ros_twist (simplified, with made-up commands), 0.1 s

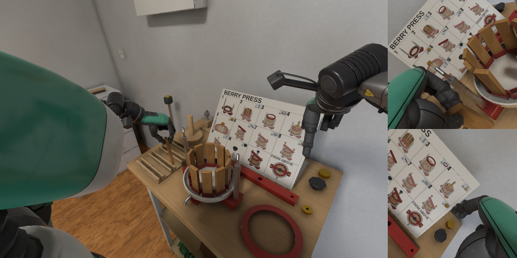R 559 -262 293, 0 0 -100, 100 -1 0, 96, tips 15 -12 123, 23 106 124, 6 106 125, -10 40 66, -21 39 60. L 522 171 193, 11 -7 -99, -76 64 -13, 5, tips 15 -35 124, 24 -55 125, 7 -55 125, -10 -41 57, -22 -41 52. Base. Camera 119 -205 580, 71 44 -54, 47 -88 -10

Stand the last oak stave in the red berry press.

right_twist: {linear: {x: 0.000, y: 0.000, z: 0.000}, angular: {x: 0.00, y: 0.00, z: 0.00}}
right_gripper: {position: 0.096}
right_thumb: {thumb_x: 0.000, thumb_y: 0.000, thumb_z: 0.000}
right_index: {index_x: 0.000, index_y: 0.000, index_z: 0.000}
right_middle: {middle_x: 0.000, middle_y: 0.000, middle_z: 0.000}
right_ring: {ring_x: 0.000, ring_y: 0.000, ring_z: 0.000}
right_little: {little_x: 0.000, little_y: 0.000, little_z: 0.000}
left_twist: {linear: {x: -0.080, y: -0.207, z: 0.012}, angular: {x: 0.01, y: -0.04, z: -0.43}}
left_gripper: {position: 0.000}
left_thumb: {thumb_x: 0.000, thumb_y: 0.000, thumb_z: 0.000}
left_index: {index_x: 0.000, index_y: 0.000, index_z: 0.000}
left_middle: {middle_x: 0.000, middle_y: 0.000, middle_z: 0.000}
left_ring: {ring_x: -0.009, ring_y: -0.011, ring_z: -0.009}
left_little: {little_x: 0.000, little_y: 0.000, little_z: 0.000}
cmd_vel: {linear: {x: 0.000, y: 0.000}, angular: {z: 0.00}}
